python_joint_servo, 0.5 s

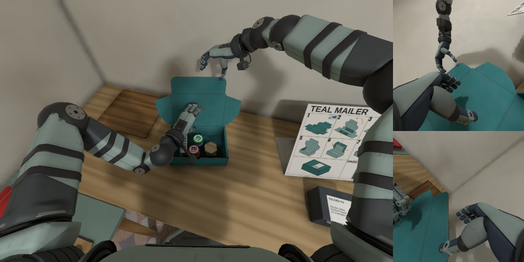R joints 125 21 51 69 16 -37 -68, 634 -47 310, 11 18 -98, 49 84 21, 66, tips 12 0 105, 18 79 106, 3 78 105, -11 79 103. L joints 97 21 31 118 -79 53 -119, 525 5 182, 70 -38 -60, -54 27 -80, 65, tips 12 -1 104, 18 -78 105, 3 -79 105, -11 -79 103. Torso joints 725. Base. Head 1 54. Camera 129 1 648, 59 1 -81, 2 -100 0
right.servo_j([2.176, 0.366, 0.890, 1.202, 0.275, -0.645, -1.186])
right.gripper.move(0.066)
right.move_thumb(0.012, 0.000, 0.105)
right.move_index(0.018, 0.079, 0.106)
right.move_middle(0.003, 0.078, 0.105)
right.move_ring(-0.011, 0.079, 0.103)
left.servo_j([1.688, 0.367, 0.544, 2.065, -1.383, 0.922, -2.074])
left.gripper.move(0.065)
left.move_thumb(0.012, -0.001, 0.104)
left.move_index(0.018, -0.078, 0.105)
left.move_middle(0.003, -0.079, 0.105)
left.move_ring(-0.011, -0.079, 0.103)
torso.move(0.725)
base.move(0.000, 0.000, 0.000)
head.move(0.015, 0.938)

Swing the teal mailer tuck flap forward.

right.servo_j([2.156, 0.368, 0.886, 1.206, 0.264, -0.629, -1.194])
right.move_thumb(0.013, 0.000, 0.105)
left.servo_j([1.694, 0.378, 0.563, 2.019, -1.287, 0.913, -1.982])
torso.move(0.727)
